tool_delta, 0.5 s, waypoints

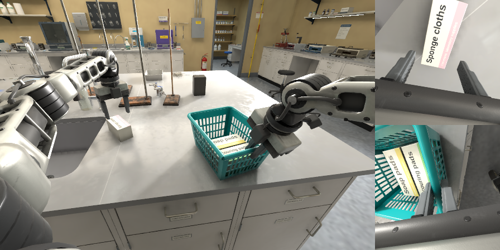R 182 290 345, -14 93 35, 34 38 -86, 14. L -290 296 595, 0 100 0, 71 0 70, 75. Camera 1332, 0 51 86, 100 0 0

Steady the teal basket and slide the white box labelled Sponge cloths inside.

R500500500500500500498 L501499511500500502501
